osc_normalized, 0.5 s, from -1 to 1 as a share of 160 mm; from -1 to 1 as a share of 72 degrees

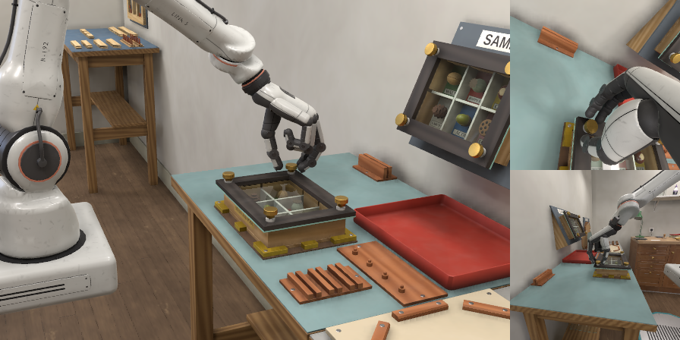R 619 81 93, -1 -1 -100, 94 -34 0, 31, tips 21 40 176, 34 93 178, 9 93 178, -14 57 94, -30 56 84. Base. Camera 13 -1145 555, 37 87 -33, 92 -39 1

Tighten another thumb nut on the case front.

[0.001, 0.002, -0.007, -0.002, 0.002, -0.039, 0.72, 0.000, 0.041, 0.000, 0.000, -0.052, 0.003, 0.001, -0.039, 0.002, 0.000, 0.000, 0.000, 0.000, 0.000, 0.000, 0.000, 0.000, 0.000]
